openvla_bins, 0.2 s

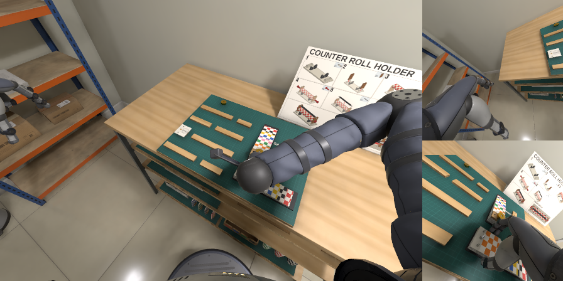R 127 111 572, -2 59 80, 52 -68 52, 61, tips 15 9 125, 24 85 126, 6 85 125, -10 41 58, -22 41 51. L -436 -50 412, 0 63 78, 6 78 -63, 96, tips 15 12 123, 23 -106 124, 6 -106 125, -10 -40 67, -21 -39 60. Base. Head -3 51. Camera 560, 0 -63 -78

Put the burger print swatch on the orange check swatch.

128 124 123 128 128 128 164 128 128 128 128 128 128 128 128 128 128 128 129 128 127 130 128 128 128 128 128 128 255 128 128 128 128 128 128 128 128 128 128 128 128 128 128 128 128 128 128 128 128
